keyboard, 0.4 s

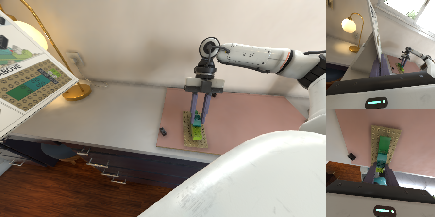R 140 354 285, -5 90 -44, 99 1 -10, 31. L -408 55 -34, 29 22 93, 85 -50 -15, 3. Base. Camera 440, 0 71 70, 100 0 0

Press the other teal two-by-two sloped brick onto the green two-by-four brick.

R> a2 f10 x30 L> x3
